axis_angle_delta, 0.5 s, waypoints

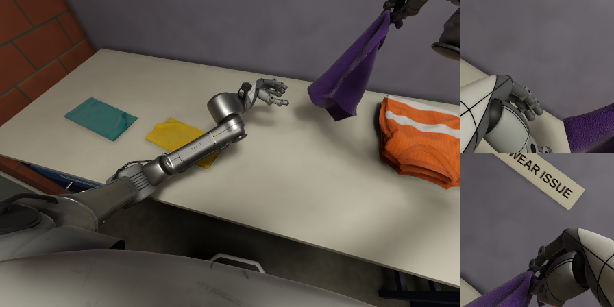R 702 -245 1252, 50 4 -87, 86 8 50, 0, tips 18 46 133, 28 61 135, 6 61 135, -11 55 131. L 688 -52 1010, 19 -95 -26, -98 -20 0, 48, tips 13 -19 134, 25 -83 135, 7 -83 135, -11 -84 131. Base. Head 12 55. Camera 126 13 1435, 56 12 -82, 21 -98 0

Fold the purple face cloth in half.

right position: 0.0 0.0 0.0; thumb: 0.3 2.7 -1.3; index: -0.6 -1.8 -0.8; middle: -0.1 -1.0 -0.4; ring: 0.0 0.0 0.0
left position: 0.0 0.0 0.0; gripper: 4.8; thumb: 0.0 -0.1 0.0; index: 0.0 0.1 0.0; middle: 0.0 0.0 0.0; ring: 0.0 0.0 0.0
base: 0.0 0.0 0.0
head: -0.1 0.0
